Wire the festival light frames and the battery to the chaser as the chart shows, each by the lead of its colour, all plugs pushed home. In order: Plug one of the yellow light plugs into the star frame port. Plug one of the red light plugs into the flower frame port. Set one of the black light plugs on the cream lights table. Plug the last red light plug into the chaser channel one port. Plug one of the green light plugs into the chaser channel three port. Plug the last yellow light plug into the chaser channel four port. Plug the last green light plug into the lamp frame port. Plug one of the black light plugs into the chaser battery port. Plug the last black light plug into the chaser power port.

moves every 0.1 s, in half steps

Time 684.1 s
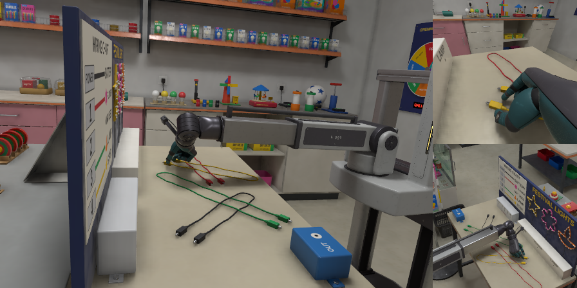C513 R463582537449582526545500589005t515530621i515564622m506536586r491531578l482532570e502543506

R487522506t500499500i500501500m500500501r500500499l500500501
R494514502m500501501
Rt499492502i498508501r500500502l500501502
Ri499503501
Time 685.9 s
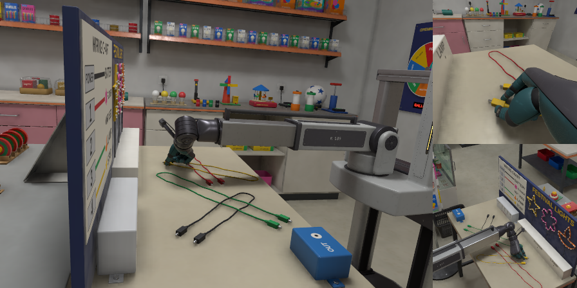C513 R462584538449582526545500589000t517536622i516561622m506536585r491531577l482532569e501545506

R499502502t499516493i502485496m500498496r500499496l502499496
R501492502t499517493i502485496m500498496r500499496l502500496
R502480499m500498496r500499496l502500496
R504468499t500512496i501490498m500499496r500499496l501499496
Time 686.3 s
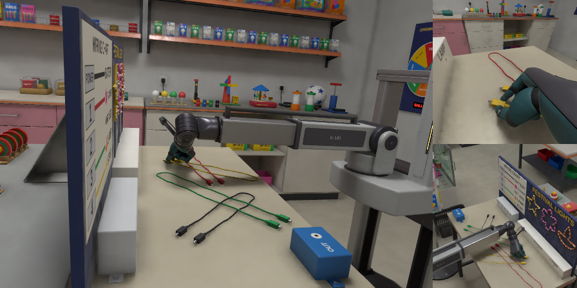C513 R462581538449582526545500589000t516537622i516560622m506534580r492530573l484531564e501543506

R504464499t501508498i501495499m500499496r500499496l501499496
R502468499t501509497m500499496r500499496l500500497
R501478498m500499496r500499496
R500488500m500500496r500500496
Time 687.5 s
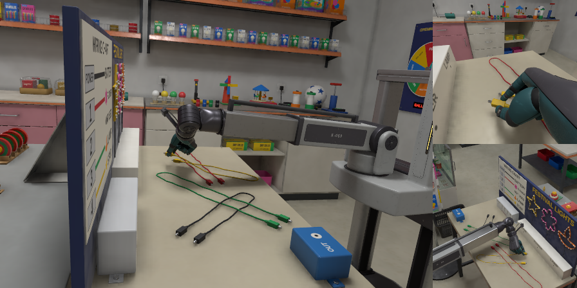C513 R463574536448582525544500590000t516536622i516561622m506533573r492529568l483531559e503537505

R503468443503476503500
R503464424503468503500
R507472407501462504500
R507482392501456502500t502511496i501492498m500500499r500500497
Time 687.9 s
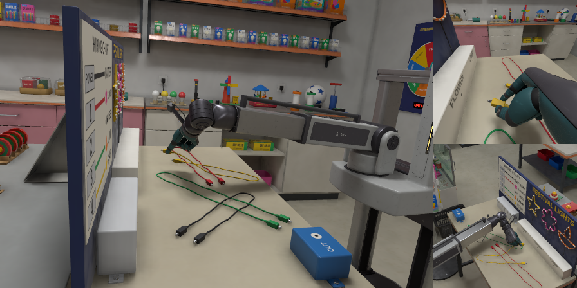C513 R464567517441580513520499598000t517536622i516561622m506533574r492529567l483531559e511532495

R508494388499454502500t502512496i501491498m501500498l501500499
R506502390499456502500t502513495i501489497m501499497r500500496
R503510399498460501500t502514495i502487497m500499497
R497518416498466501500t501515494i502485496l500500499
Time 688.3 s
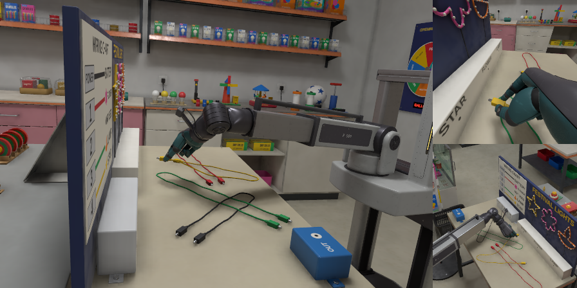C513 R465568494440580494489499599000t518538622i516561622m507532571r492529565l483531557e521532483

R480526443498478501500t501516494i502484496
R462528469498490501500m500500499
R461524486498496499500t501514495i502488497
R472518496t501516493i502487496
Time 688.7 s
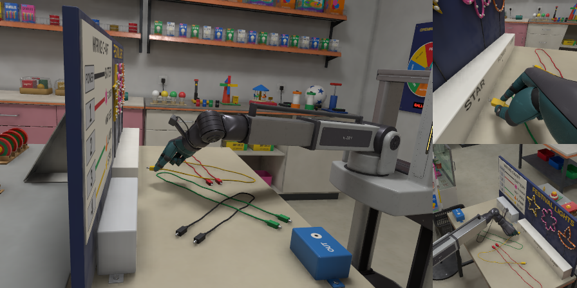C513 R458573488441580489482500598000t517537623i516560622m507532570r492529564l483531557e518536479

R485510500t501515494i502489497
Rt500510496i501493498
Rt500507497i501493498m500500501l501500502
R499498502m500500502r499501500
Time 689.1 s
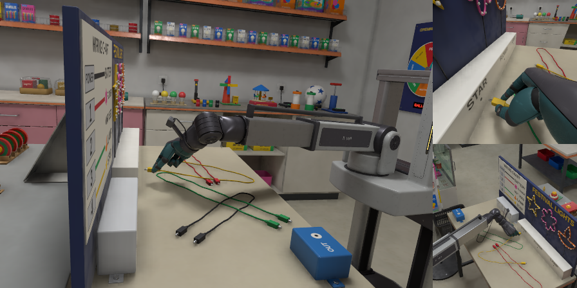C513 R457574487441580489482500598000t517538622i516562622m507532570r492529564l483531557e516537478

Rm500500503l501500503
hold
hold
R497500503
hold
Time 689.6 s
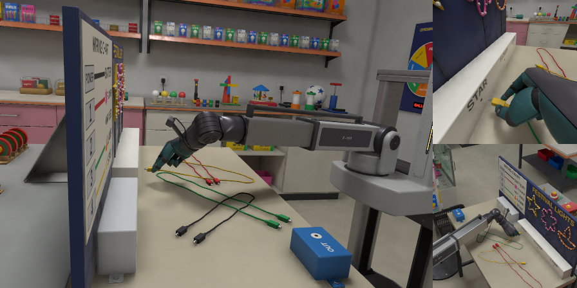C513 R457574488441580489482500598000t517537622i516562622m507532573r492530566l483531558e516537479

hold
hold
R489498499501494498500r500500499l501500502
R480498495503488495500
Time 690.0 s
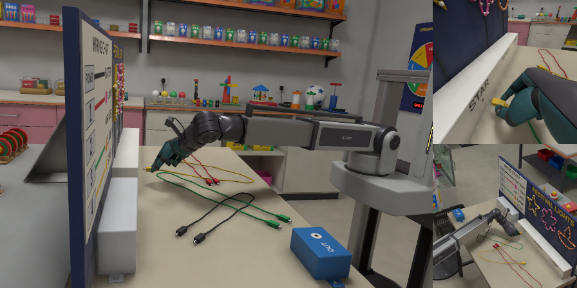C513 R456574487442580488479500598000t517537622i516562622m507532573r492530566l483531559e515537479

R480500495501490496500
R485500498
R489500499
R491500498500502500500
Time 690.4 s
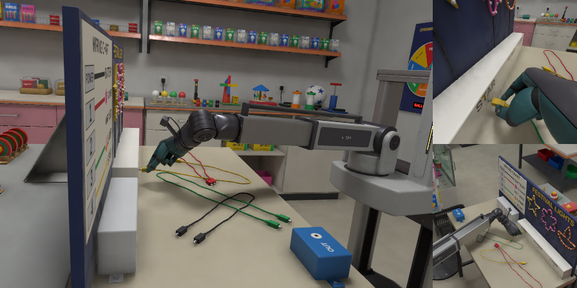C513 R453574487443581486476500597000t517537622i516562622m507532573r492529566l483531559e512536479

R493500498
R493500498500504500500t501508497i501492498
Rt502509497i502490498m500500499r500500498l501500500
Rt502511496i502488497m500500498r500500497
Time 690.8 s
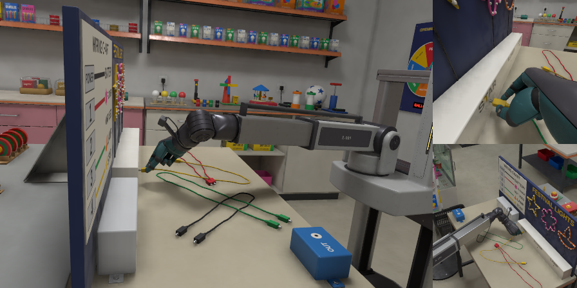C513 R452574486443581488479500598000t516538622i516562622m507532573r492529566l483531559e511536478

Rt503512496i502486497l500500499
Rt503513495i502485496m500500498
Rt503519492i503480494m500500499
R498504499498504507500t505530484i506468487m500500501l501500501
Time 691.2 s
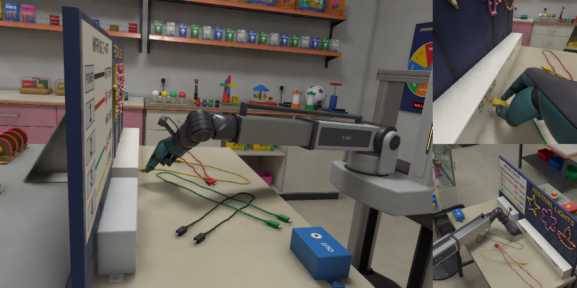C513 R452574486443581488479500598000t516538622i516561622m507532571r492529565l483531557e511536478

R497506497498508513500t506536478i508461481m500500501
R495506495498508509500t507537478m500500499l501500500
R493504496499506504500t507537477
R491504496498506501500
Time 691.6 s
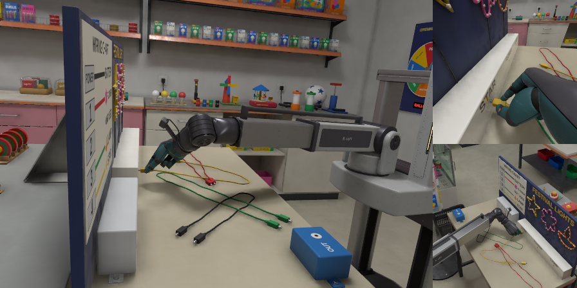C513 R452574486438578490484500599000t516539622i516561622m507532570r492529565l483531557e512539476

R488504495500508500500i508462480r499500498
R484504494500510500500
R483504492500510500500
R481506493500506500500
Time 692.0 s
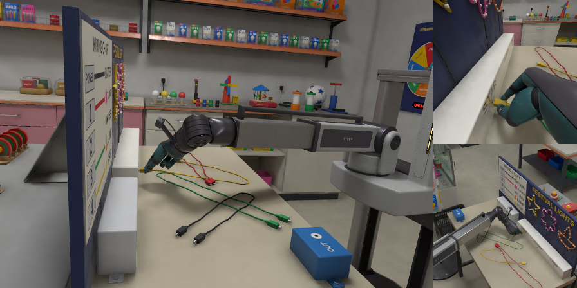C513 R451574485437578495491500600000t514540621i516562622m507532570r492529564l483531557e509539473

R480506495500504500500t508534479
Rt507534479i508460480
R489506497498498501500
R496506499498494501500
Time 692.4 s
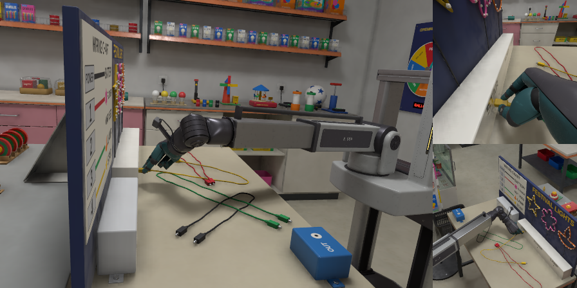C513 R450574485437578495492500600000t512541620i516563622m507532570r492529564l483531557e507539472

R501504502500490500500
R501504504500488500500
R503502503500488500500
hold
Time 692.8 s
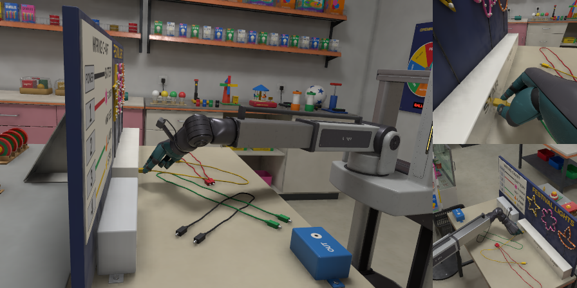C513 R451575485437577490484500599000t514540621i516562622m507532570r492529564l483531557e510539475

hold
hold
hold
R498502501t503519491i503478493r500500499
R494502500t499500500i499500500r500500499l500500499
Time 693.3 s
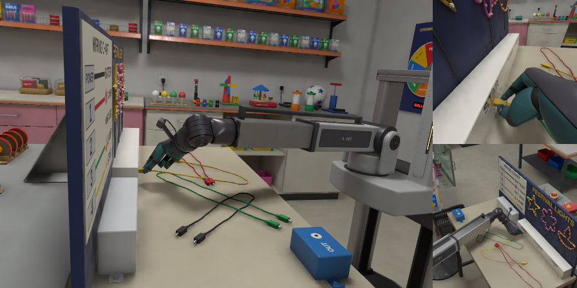C513 R450575485438577490484500599000t514540621i516563622m507532570r492529564l483531557e510539475

Rt500499500i500501500r499500500l499500500
Rr499500500l500500501
Rt501499500i501500500r500500501l501500501
Rt501499500r501500500l501500500
Rt501495500i500504500m500500501r500500501l501500501
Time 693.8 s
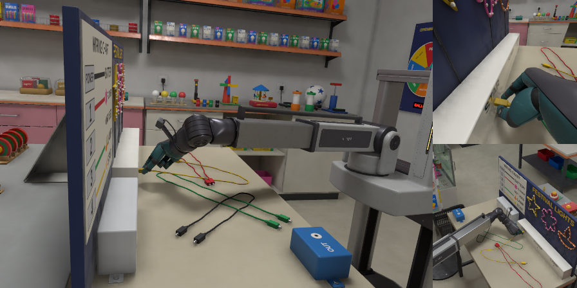C513 R450575485438578490484500599000t514538621i516565623m507532570r492529565l482531557e510539475

Rt501487500i499509500m500500503r500501504l500500506
Ri499510500m500502510r499501506l500500505
Rt500492501i499505500m500501507l500501509
R502496501i499500500m499503511r500501503l500501504
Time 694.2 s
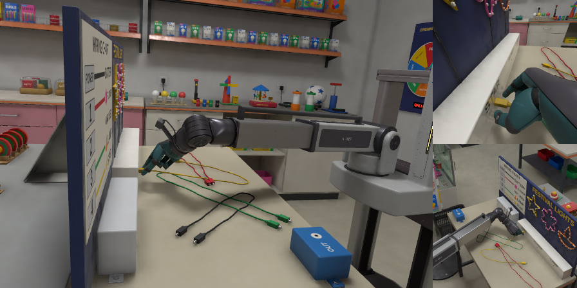C513 R450575485438578490484500599013t515526621i515574623m507533578r491530570l482531562e510539475

R511480503i500497500r500501503l501500506
R527464507i500496500m499502507r500501503l501500505
R551450512499496498500r500501503
R568448518499486496500m500501502r500500502
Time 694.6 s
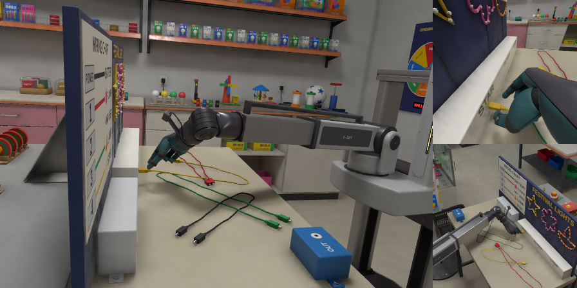C513 R456568486438578489483500599013t515525622i515571623m506536586r492531575l482531568e516533477

R568462528500462492500r500500502l500501502
R562480536501440487500
R555494539502428485500
R548504536501426487500l500501501
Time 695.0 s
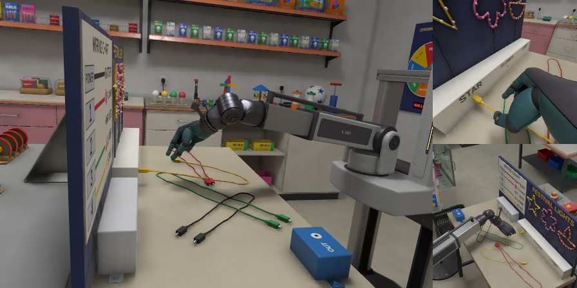C513 R470563492453582469448503586013t515525622i515570623m506536587r492531578l482531570e532527496

R546508537499424490500
R545510535500424494500
R545512535499424496500
R545516535498424499500
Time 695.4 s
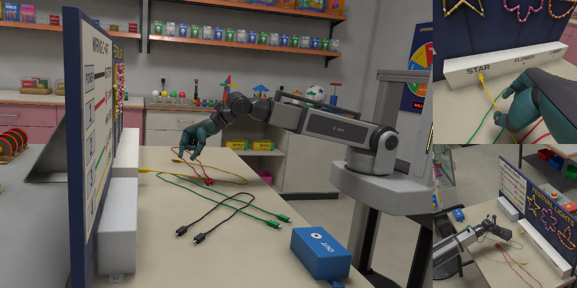C513 R481565498480585450411506546013t515525622i515570623m506536587r492532578l482532570e540527520

R545518535496424501500
R545518535497426503500
R543520534495432504500
R539524528495438504500
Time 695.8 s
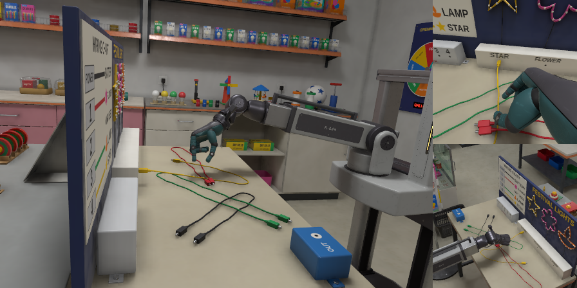C513 R492569504506583445400504496013t515525622i515570623m506536587r492532578l482532570e541531540

R534528524495448504500
R526528520495458504500
R519524515497468503500
R512518511498478501500
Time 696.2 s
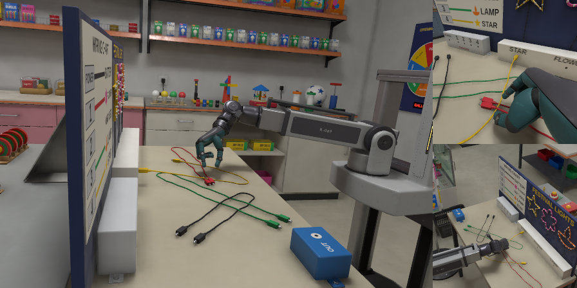C513 R499574509520582447407500464013t515525622i515570623m506536587r492532578l482532570e538537549

hold
R499504502499496498500
hold
hold
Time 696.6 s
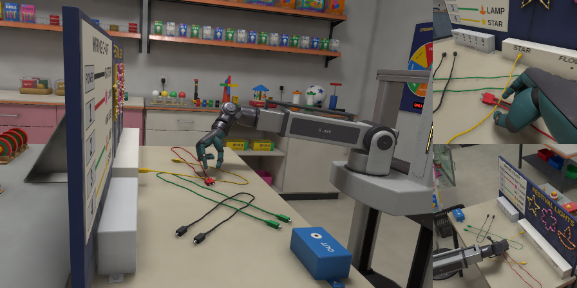C513 R500575509523582447408500460013t515525622i515570623m506536587r492532578l482532570e537538551

R500500500500500500500
hold
R504504491
R510510476
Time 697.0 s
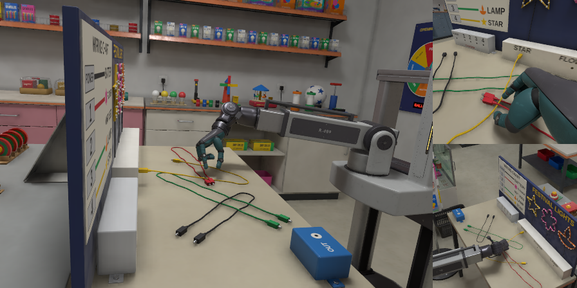C513 R500575509523582447408500460013t515525622i515570623m506536587r492532578l482532570e537538550

R516516468
R517518466
R514520469
R509522481
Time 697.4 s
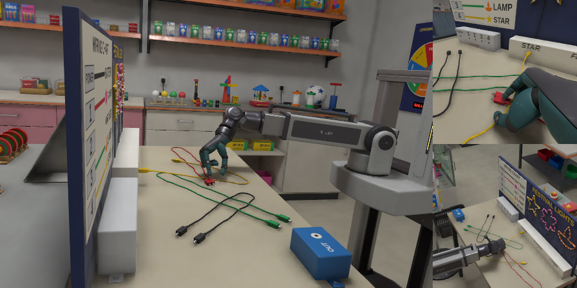C513 R504579502523582447408500460013t515525622i515570623m506536587r492532578l482532570e541541544

R509518493
R513508502
R519504509
R522504510
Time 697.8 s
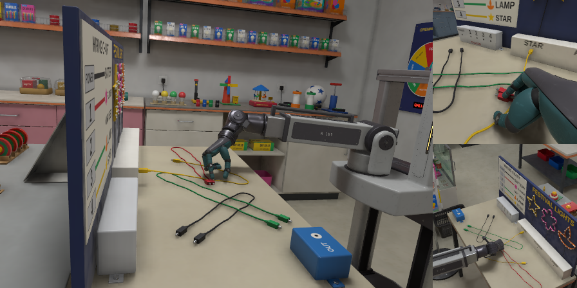C513 R507581502523582447408499460014t515525622i515572623m506536587r492532578l482532570e544543544

R522504510i500497500
R522504510
R513494509i500499500
R500480506
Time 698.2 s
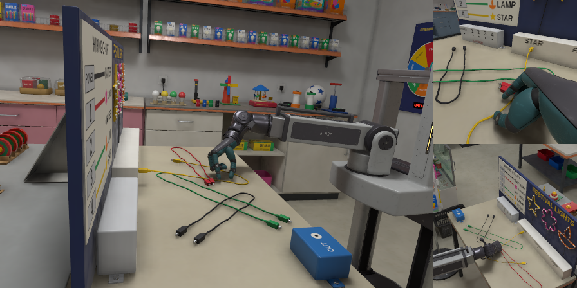C513 R511581504523582447408500460013t515525622i515569623m506536587r492532578l482532570e548543546

R485478506
R473486508
R469492509
R473494508
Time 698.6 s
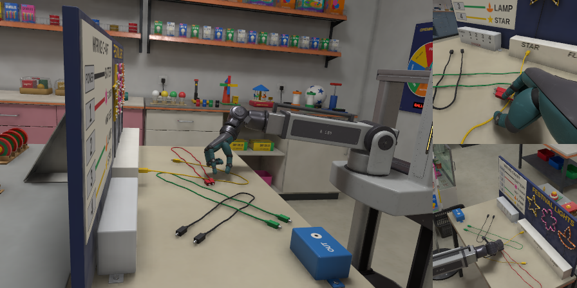C513 R507578505523582447408500460013t515525622i515569623m506536587r492532578l482532570e544540547

R483496505
hold
R498500501
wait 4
R498502499
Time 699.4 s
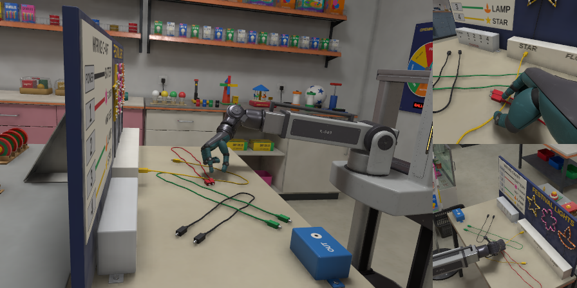C513 R505577506523582447408500460013t515525622i515569623m506536587r492532578l482532570e542540548

hold
hold
R499500498
R501502487
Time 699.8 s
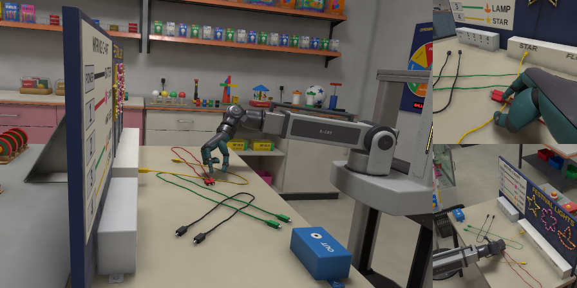C513 R505577505523582447408500460013t515525622i515569623m506536587r492532578l482532570e542540547

R502506477
R503510472
R501512475
R501516481
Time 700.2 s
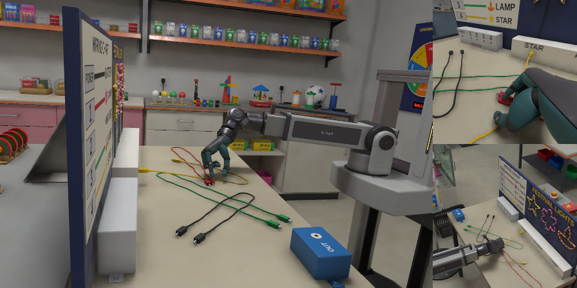C513 R505579500523582447408500460013t515525622i515569623m506536587r492532578l482532570e542541543

R500518492
R498512499
R498504501
hold
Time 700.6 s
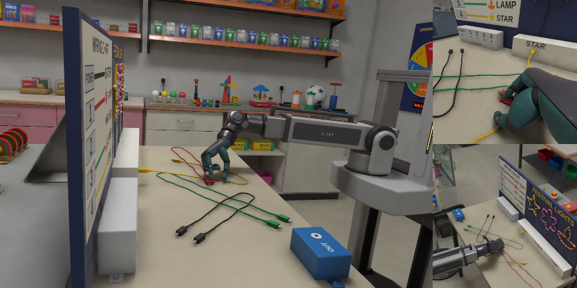C513 R505581499523582447408500460013t515525622i515569623m506536587r492532578l482532570e542543542

Ri499501500
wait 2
R498504501
R498506501i500502500
Ri500502500
Ri499502499
hold
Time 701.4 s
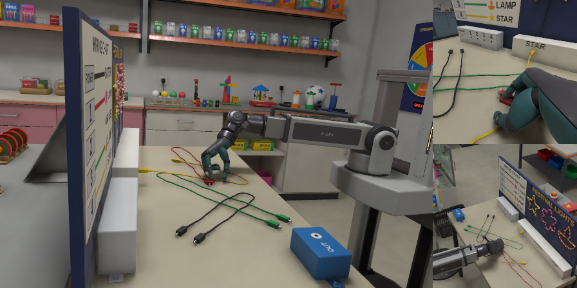C513 R505581499522582447408499460013t515525622i516570623m506536587r492532578l482532570e542543542

hold
R502506501
R507506502
R512506505
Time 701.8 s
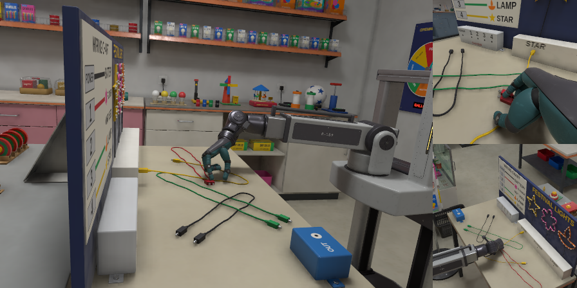C513 R506581499522582447408499460014t515525622i515572622m506536587r492532578l482532570e543543542

R514506506i499499501
R517506508
R519506507i499493500
R519506507i499491500
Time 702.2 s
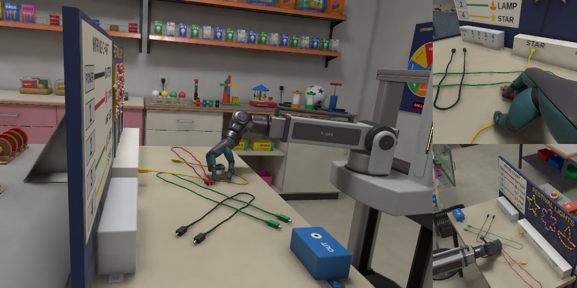C513 R510581501522582447408499460016t515525622i515576623m506536587r492532578l482532570e547543544

R519506507i500490499
R514506506i500493499
R509500504i500499500
R503500503i500503501
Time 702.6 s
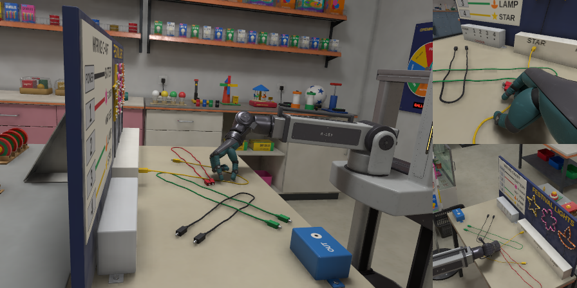C513 R513582502523582447408500460012t515525622i515568623m506536587r492532578l482532570e550544544

hold
R498500501
hold
R498498501t500503500i500495500
R489488513i500496500
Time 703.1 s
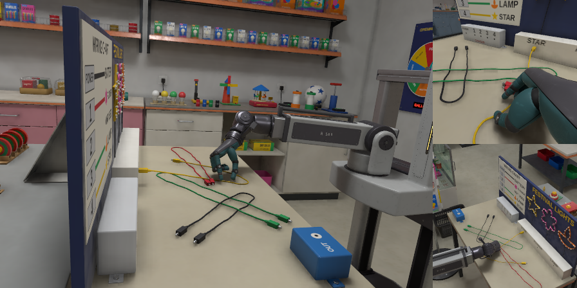C513 R513581502523582447408500460011t515527622i515568623m506536587r492532578l482532570e550544545

R479476527500502500500t501510497i501488498m500499498r500499499l501500499
R461476538500504500500t500501500i500498500m500499500r499500500l501500501
R447482546500506500500t501504499i501496499m501500500l501500500
R443490547500508500500t501510497i501490498m500499497r500499497l501500498
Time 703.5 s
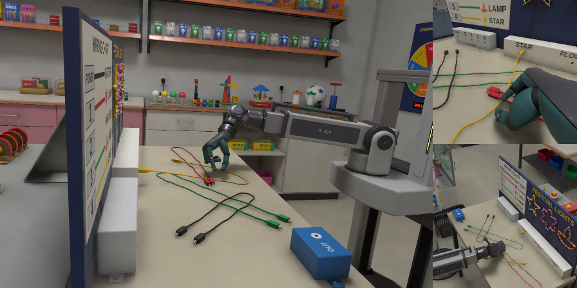C513 R504577511521582447407500463002t515532621i516561622m507536586r491531578l482532570e543540550

R448496544500508500500t500499501i500503501m500501500r501500500l500501501
R459500532500506500500t500503499i500499500m499500500r500500499l501500500
R471500523500504500500t499493502i499508501m500501502r500500501l500501502
R484500511
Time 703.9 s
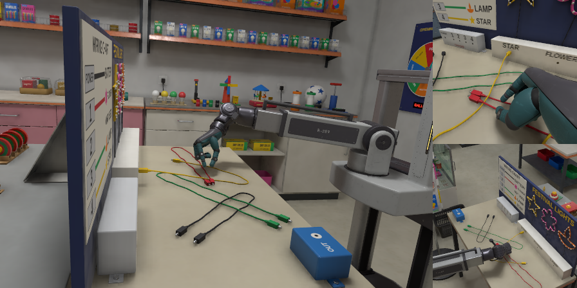C513 R496576517519582446406500466001t515533621i516562622m506536586r492531578l482532570e536539556

R493500504
hold
hold
R505508488
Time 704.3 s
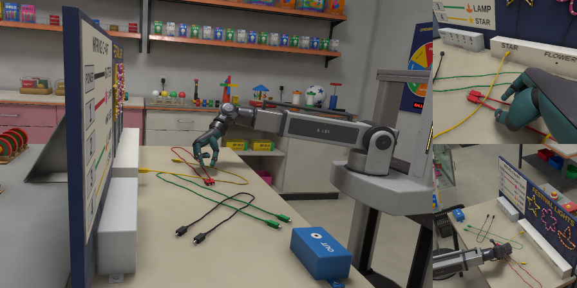C513 R496577517519582446406500466006t515530622i516565622m506536586r492531578l481533571e536539556

R510518476
R513524471
R511526472
R507528479
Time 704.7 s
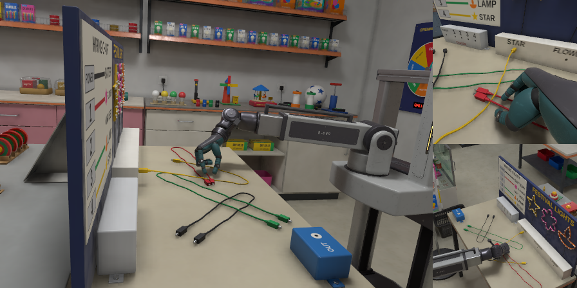C513 R499582511519582446406500466006t515530622i516565622m506536586r492531578l481533571e538543552

R503524489
R501514496
hold
Rt499501501i499505501
Rt499504501i500501501
